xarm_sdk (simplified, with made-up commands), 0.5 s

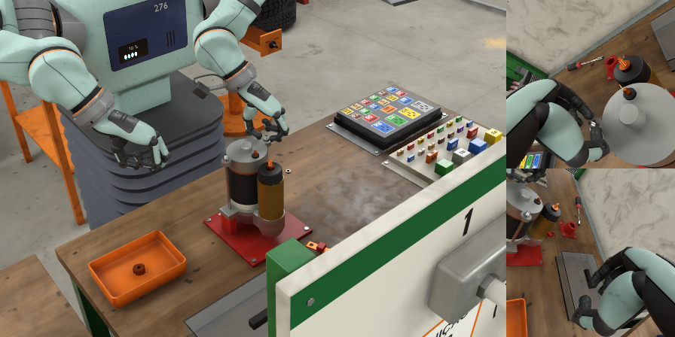R 446 -221 252, 1 0 -100, 76 65 1, 6, tips 14 26 91, 15 53 92, 5 36 62. L 420 45 179, 0 -1 -100, -86 -51 0, 6, tips 15 -26 90, 15 -53 92, 5 -36 62. Base. Camera 1133 -520 795, -64 48 -60, 62 79 -3
right.set_servo_cartesian([446.1, -220.6, 251.9, 179.6, 0.1, 130.4])
right.set_gripper_position(62)
right.move_thumb(14.5, 26.1, 90.6)
right.move_index(14.7, 52.7, 91.8)
right.move_middle(5.1, 36.4, 62.2)
left.set_servo_cartesian([419.6, 44.7, 179.1, 179.8, -0.3, -59.1])
left.set_gripper_position(65)
left.move_thumb(14.9, -25.7, 90.4)
left.move_index(14.7, -52.6, 91.7)
left.move_middle(5.2, -36.3, 62.2)
base.move(0.0, 0.0, 0.0)

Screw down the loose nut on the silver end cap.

right.set_servo_cartesian([446.3, -219.8, 251.9, 179.7, 0.2, 130.4])
right.set_gripper_position(61)
right.move_thumb(14.4, 26.1, 90.6)
right.move_index(14.5, 52.5, 91.7)
right.move_middle(5.1, 36.6, 62.4)
left.set_servo_cartesian([419.9, 45.8, 179.5, 180.2, 0.0, -29.8])
left.set_gripper_position(0)
left.move_thumb(14.9, -29.7, 90.4)
left.move_index(15.4, -46.0, 91.8)
left.move_middle(5.2, -36.5, 62.1)
base.move(0.0, 0.1, 0.0)
